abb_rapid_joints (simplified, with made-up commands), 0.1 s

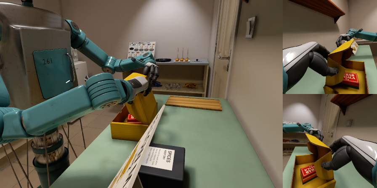R joints 34 20 -15 91 87 -69 -22, 509 -78 967, -15 69 -70, 67 60 45, 43, tips 15 18 125, 22 75 125, 4 75 125. L joints 39 32 -25 87 102 -62 -28, 512 111 966, -17 -69 -71, -65 62 -44, 43, tips 15 -18 125, 21 -76 125, 4 -75 125. Torso joints 313. Base. Camera 639 -614 1162, -20 93 -32, 98 20 -3
T_ROB_R: MoveAbsJ [33.9,20.3,-14.6,90.8,86.6,-68.7,-22.2], v10, fine, tool0;
T_ROB_R: g_MoveTo 42.9;
T_ROB_R: Set_thumb [15.2,17.6,124.7];
T_ROB_R: Set_index [21.5,75.5,125.3];
T_ROB_R: Set_middle [3.7,75.5,125.0];
T_ROB_L: MoveAbsJ [38.7,32.2,-25.2,86.7,102.5,-62.4,-28.2], v10, fine, tool0;
T_ROB_L: g_MoveTo 42.9;
T_ROB_L: Set_thumb [15.1,-17.6,124.9];
T_ROB_L: Set_index [20.9,-75.6,124.8];
T_ROB_L: Set_middle [4.1,-75.3,125.5];
Set_torso [312.9];
Set_base [0.0,0.0,0.0];

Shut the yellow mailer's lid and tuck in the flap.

T_ROB_R: MoveAbsJ [28.1,21.1,-13.3,95.6,88.3,-67.2,-36.5], v300, fine, tool0;
T_ROB_R: g_MoveTo 41.7;
T_ROB_R: Set_thumb [15.6,18.5,124.9];
T_ROB_R: Set_index [21.7,75.4,126.1];
T_ROB_R: Set_middle [3.0,75.8,125.6];
T_ROB_L: MoveAbsJ [32.3,32.8,-22.3,91.8,103.2,-61.4,-42.5], v300, fine, tool0;
T_ROB_L: g_MoveTo 41.1;
T_ROB_L: Set_thumb [15.6,-18.8,125.2];
T_ROB_L: Set_index [20.9,-75.3,125.9];
T_ROB_L: Set_middle [4.0,-76.0,125.8];
Set_base [0.0,0.2,0.0];
